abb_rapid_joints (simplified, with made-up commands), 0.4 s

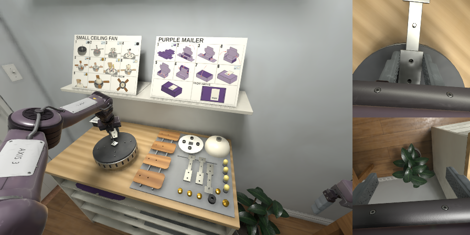R joints 145 61 -145 110 -79 20 129, 434 -358 1055, 0 0 -100, 0 100 0, 110. L joints 97 50 -122 43 -56 11 -52, 623 596 948, 27 21 -94, 62 -78 0, 35. Torso joints 764. Base. Head 19 34. Camera 140 29 1493, 78 26 -57, 32 -95 0
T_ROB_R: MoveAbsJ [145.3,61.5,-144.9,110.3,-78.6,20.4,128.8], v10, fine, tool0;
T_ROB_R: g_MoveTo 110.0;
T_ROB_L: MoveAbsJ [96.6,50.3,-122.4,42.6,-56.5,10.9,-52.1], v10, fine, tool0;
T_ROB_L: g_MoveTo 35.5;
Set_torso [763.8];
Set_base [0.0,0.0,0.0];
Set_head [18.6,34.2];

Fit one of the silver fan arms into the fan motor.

T_ROB_L: MoveAbsJ [95.3,50.1,-122.0,42.4,-55.7,10.7,-51.4], v30, fine, tool0;
T_ROB_L: g_MoveTo 1.4;
